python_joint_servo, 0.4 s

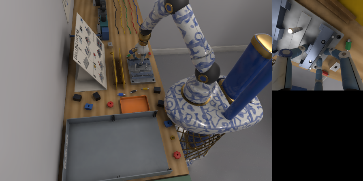R joints 45 38 -18 112 25 31 10, 291 -376 34, 5 -2 -100, -2 -100 2, 40, tips 0 -37 147, 17 16 144, -17 16 144. Torso joints 591. Base. Camera 534 523 910, -16 -59 -79, -98 17 7
arm.servo_j([0.781, 0.667, -0.316, 1.955, 0.445, 0.540, 0.177])
arm.gripper.move(0.040)
arm.move_thumb(0.000, -0.037, 0.147)
arm.move_index(0.017, 0.016, 0.144)
arm.move_middle(-0.017, 0.016, 0.144)
torso.move(0.591)
base.move(0.000, 0.000, 0.000)

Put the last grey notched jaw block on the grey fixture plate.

arm.servo_j([0.784, 0.671, -0.313, 1.954, 0.447, 0.537, 0.175])
arm.gripper.move(0.047)
arm.move_thumb(0.000, -0.041, 0.147)
arm.move_index(0.019, 0.018, 0.144)
arm.move_middle(-0.020, 0.018, 0.144)
base.move(0.000, 0.000, -0.001)
